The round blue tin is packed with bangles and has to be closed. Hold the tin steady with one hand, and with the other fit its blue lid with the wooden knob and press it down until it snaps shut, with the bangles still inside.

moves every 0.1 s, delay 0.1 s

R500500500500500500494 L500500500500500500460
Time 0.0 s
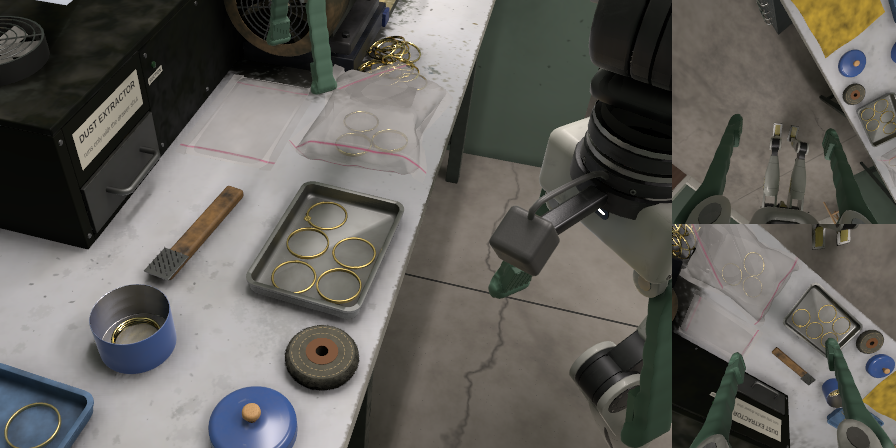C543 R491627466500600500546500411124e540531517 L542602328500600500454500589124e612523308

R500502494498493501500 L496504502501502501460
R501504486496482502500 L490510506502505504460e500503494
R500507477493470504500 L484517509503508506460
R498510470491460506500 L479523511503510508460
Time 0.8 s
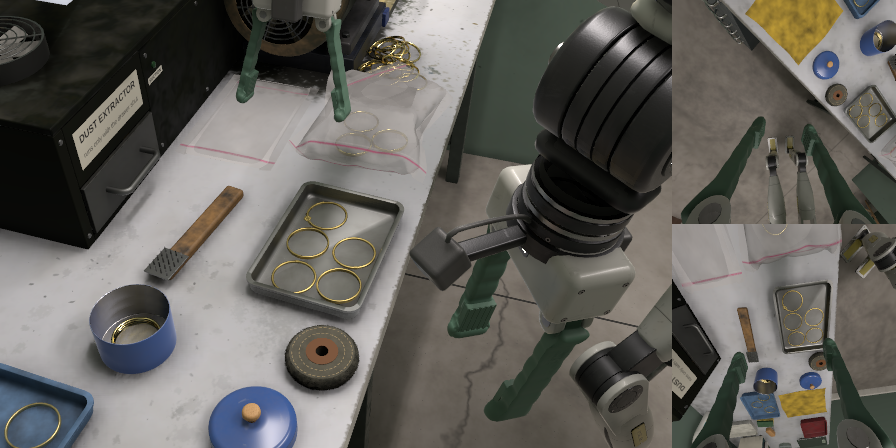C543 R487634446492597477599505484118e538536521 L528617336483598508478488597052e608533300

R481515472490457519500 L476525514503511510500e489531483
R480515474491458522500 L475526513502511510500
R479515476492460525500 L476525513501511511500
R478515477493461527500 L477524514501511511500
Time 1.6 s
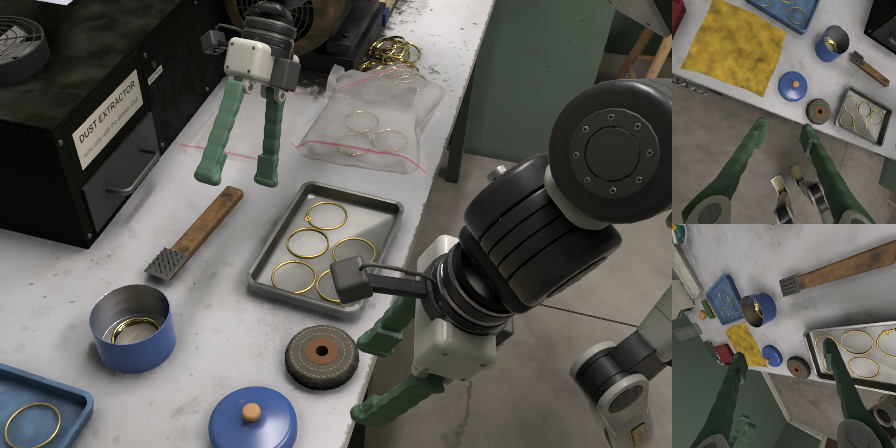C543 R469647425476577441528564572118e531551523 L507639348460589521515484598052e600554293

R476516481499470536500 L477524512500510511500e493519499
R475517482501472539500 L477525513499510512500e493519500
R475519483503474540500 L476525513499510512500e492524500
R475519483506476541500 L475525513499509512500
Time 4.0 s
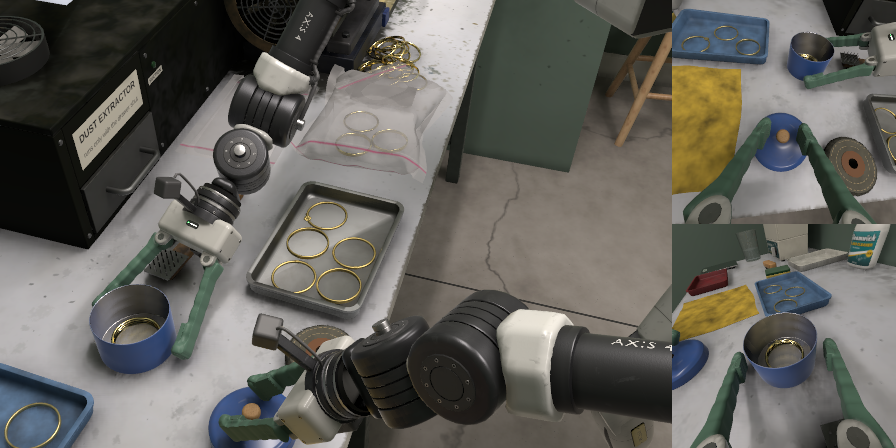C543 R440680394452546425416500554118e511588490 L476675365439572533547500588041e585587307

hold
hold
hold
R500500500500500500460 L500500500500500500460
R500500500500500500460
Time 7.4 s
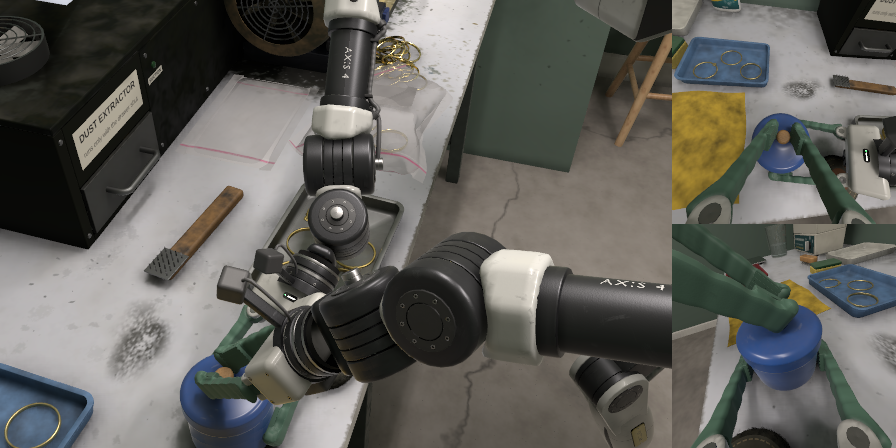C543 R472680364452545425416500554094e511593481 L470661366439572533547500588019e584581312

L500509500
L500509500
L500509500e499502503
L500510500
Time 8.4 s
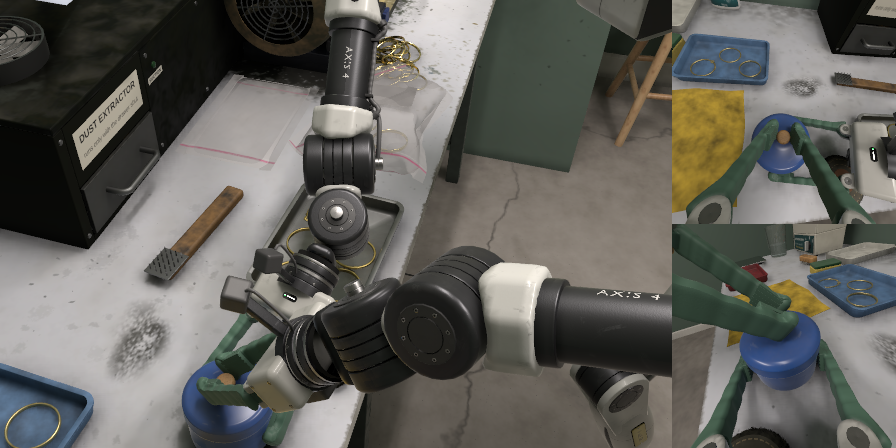C543 R472680365452546425416500554094e511593481 L470663366438572533547500588019e583582312

hold
L501501502
hold
hold
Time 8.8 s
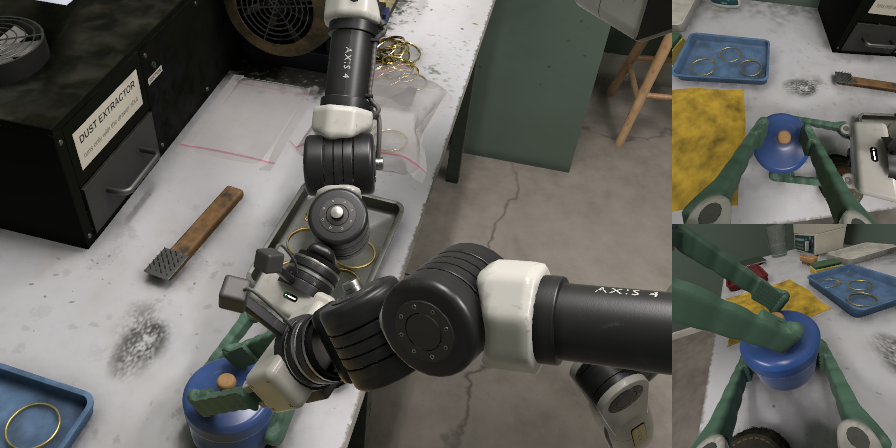C543 R472680365452546425416500554094e511593481 L470663366439572532547500588050e583582312

L505487497
L511473494
L516463491
R499499501 L520461490e515468478
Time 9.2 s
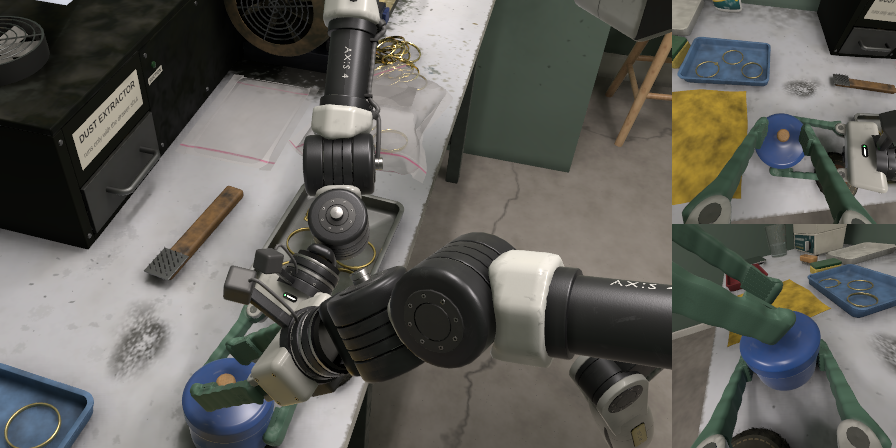C543 R472680364452545425416500554094e511593481 L473656364438572532547500588050e587575306

R492496507 L521460489e517467478
R484491515 L521463489e517471481
R475490522 L517470491
R469491527 L513478494
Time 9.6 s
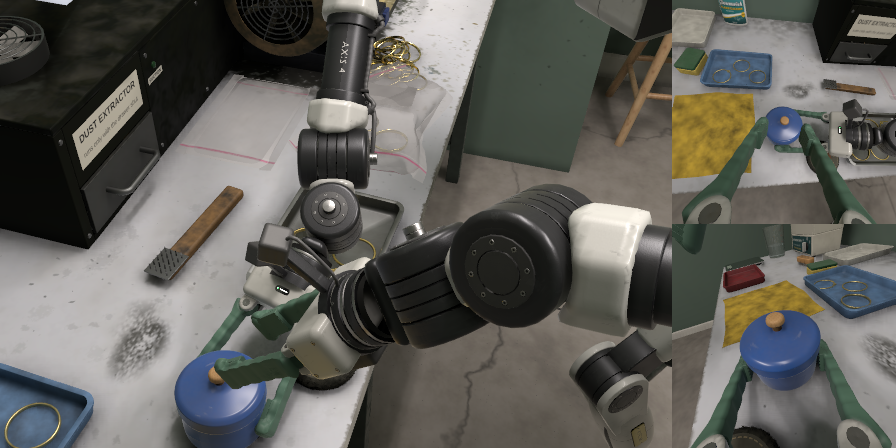C543 R468678369452545425416500553094e511591486 L482639360438572532546501589050e594562297

R467497531 L507490497
R466498531 L502496499
R467500530500501500500e503502517
R467501529
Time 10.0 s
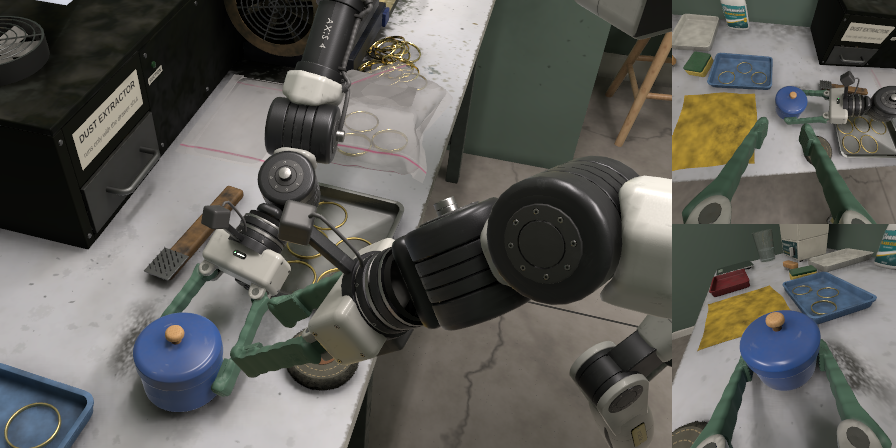C543 R453677382453545425415500553094e512590494 L484635358438572532547500588050e595561296

R471504526500501501500
R476506522
R484507516
R490505510
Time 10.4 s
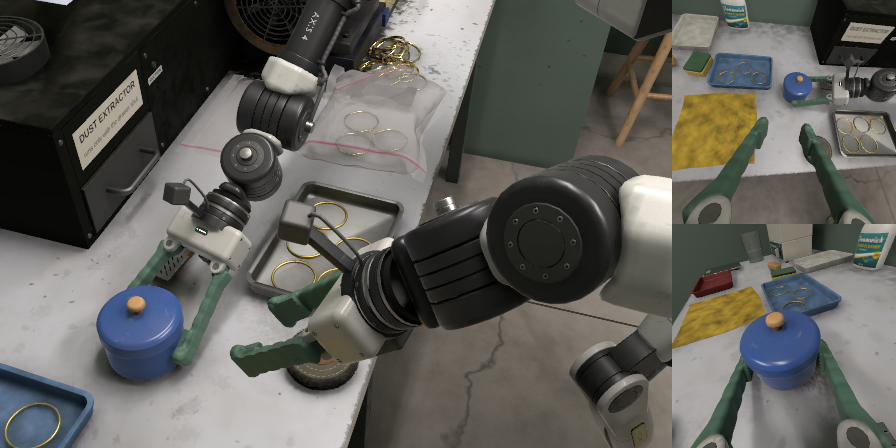C543 R441679392452545425416500554094e513593496 L484635359439572532547500588050e595561296

R496502504
hold
hold
R500501500500500500524
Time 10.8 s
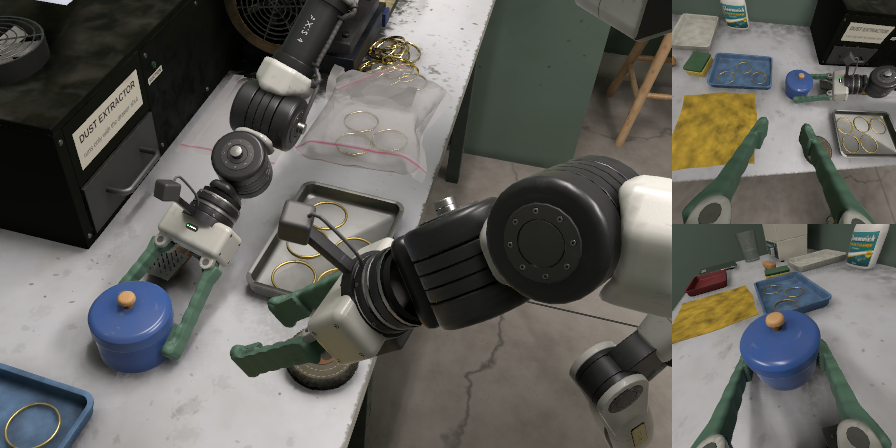C543 R440680394451545425416500554094e513593496 L485635359439572532547500588050e595561296

hold
hold
hold
hold
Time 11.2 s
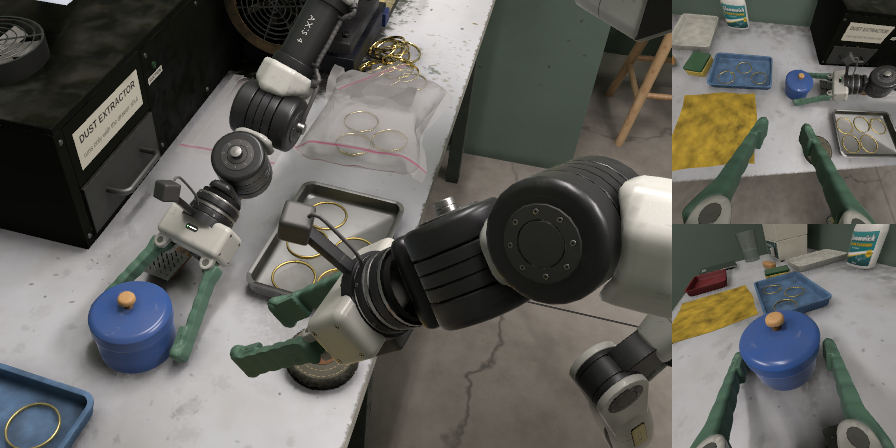C543 R440680394451545425416500554118e513593496 L485635359439572532547500588050e595561296

hold
R504496506
R510487516
R515478525
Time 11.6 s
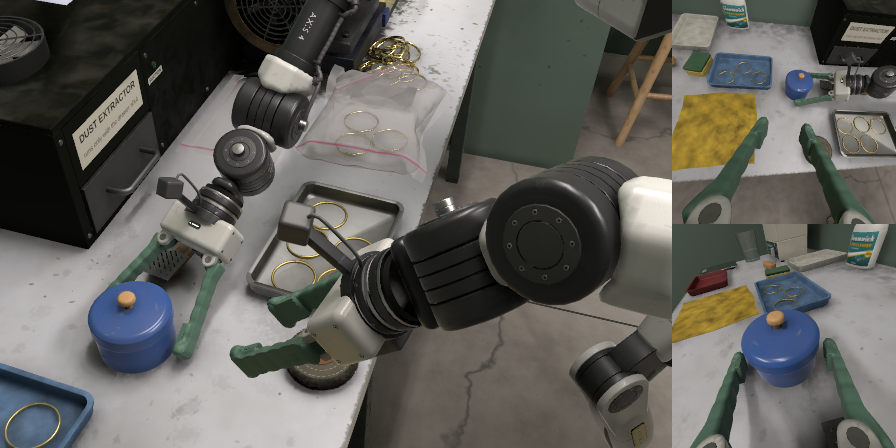C543 R441678397451545425416500554118e513591500 L484635358439572532547500588050e595561296

R519473529
R519470529
R518471527e517481539
R515474523e518485536
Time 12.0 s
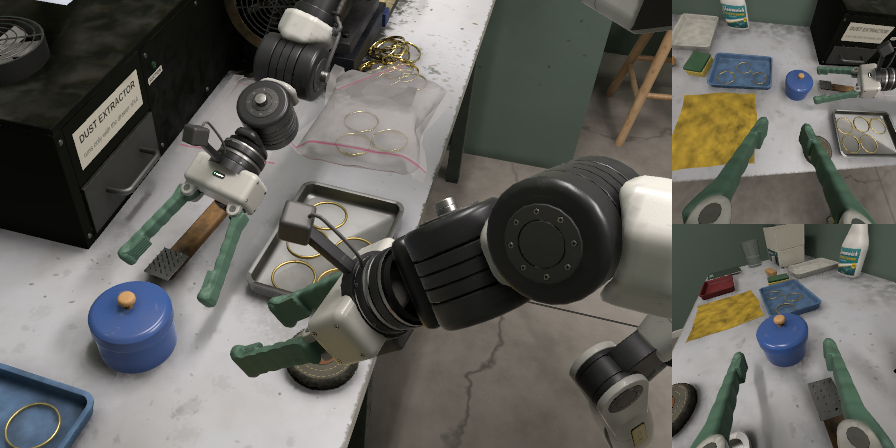C543 R450665409451545425416500555118e520581517 L485635358439572532547500588050e595561296

R512479519e516490529
R507486512e510493517
R503494505
hold
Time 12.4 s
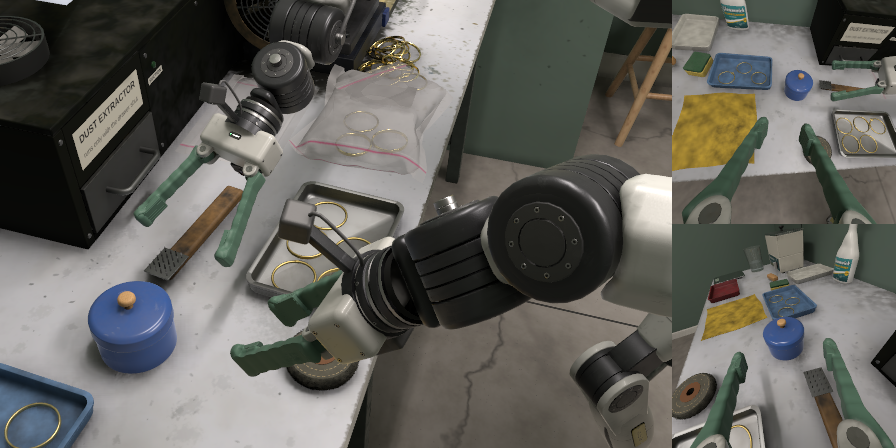C543 R453659415451545425416500554118e524578525 L485635359439572532547500588050e595561296

hold
L500500500
hold
hold
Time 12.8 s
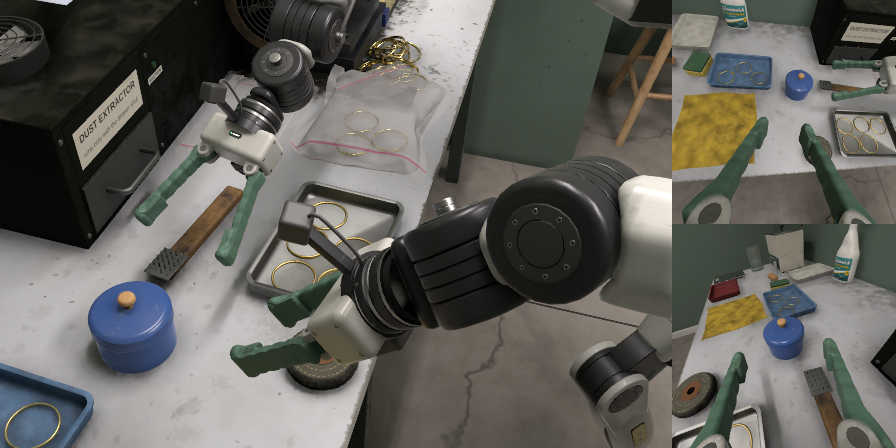C543 R453659415451545425416500554118e524578525 L485635359439572532547500588050e595561296

hold
hold
hold
hold
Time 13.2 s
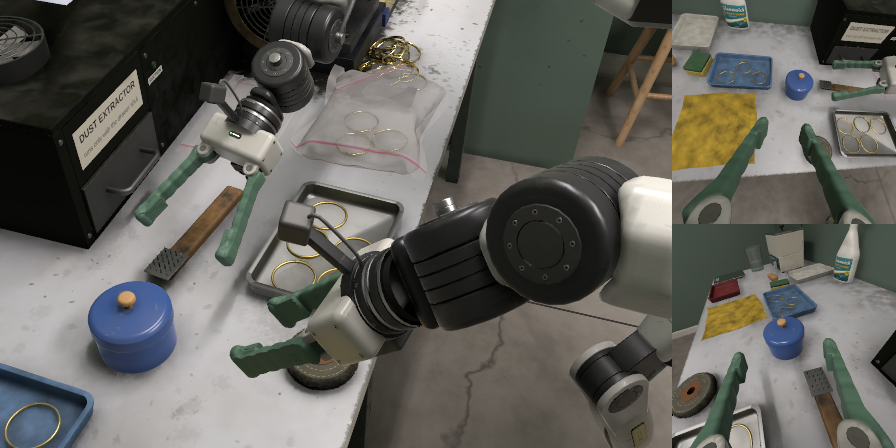C543 R453659415451545425416500554118e524578525 L484635359439572532547500588050e595561296

hold
hold
hold
hold
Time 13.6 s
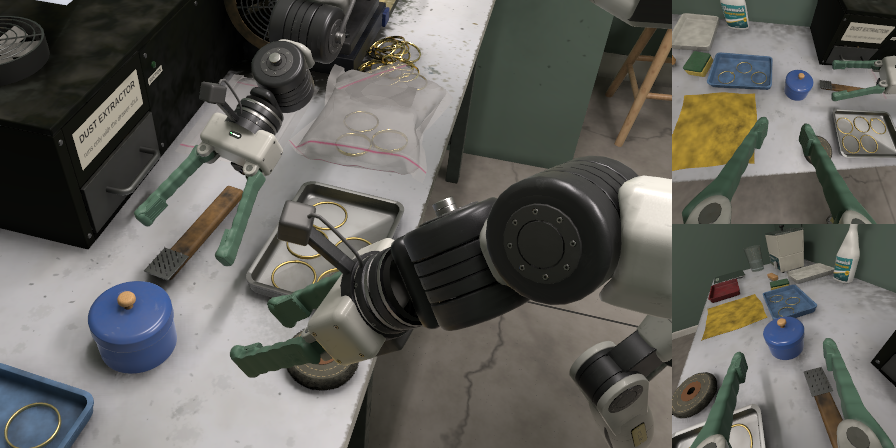C543 R453659415451545425416500554118e524578525 L485635359439572532547500588050e595561296

done
